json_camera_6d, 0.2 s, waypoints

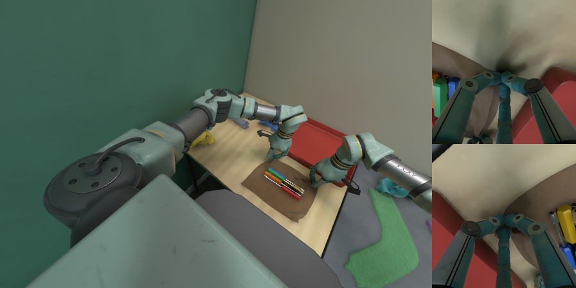R 424 162 611, 0 64 77, -97 -18 15, 3, tips 0 -7 148, 7 6 148, -11 6 145. L 275 55 701, 0 63 78, -8 -77 63, 1, tips 0 3 147, 5 -8 146, -12 -5 145. Base. Camera 591, 0 -64 -77
{"right": {"position": [0.424, 0.162, 0.611], "rotation": [-0.228, 0.748, -0.623, -0.974, -0.176, 0.145], "gripper": 0.003, "thumb": [0.000, -0.007, 0.148], "index": [0.007, 0.006, 0.148], "middle": [-0.011, 0.006, 0.145]}, "left": {"position": [0.275, 0.055, 0.701], "rotation": [-0.997, 0.059, -0.047, -0.075, -0.775, 0.628], "gripper": 0.001, "thumb": [0.000, 0.003, 0.147], "index": [0.005, -0.008, 0.146], "middle": [-0.012, -0.005, 0.145]}, "base": [0.000, 0.000, 0.000]}

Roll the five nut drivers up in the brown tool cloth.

{"right": {"position": [0.424, 0.162, 0.613], "rotation": [-0.228, 0.748, -0.623, -0.974, -0.175, 0.146], "gripper": 0.000, "thumb": [0.000, 0.006, 0.141], "index": [-0.009, -0.005, 0.139], "middle": [-0.002, 0.001, 0.140]}, "left": {"position": [0.274, 0.057, 0.701], "rotation": [-0.997, 0.058, -0.048, -0.075, -0.773, 0.630], "gripper": 0.000, "thumb": [0.000, -0.009, 0.141], "index": [-0.006, 0.003, 0.139], "middle": [-0.001, -0.001, 0.140]}, "base": [0.000, 0.000, 0.000]}
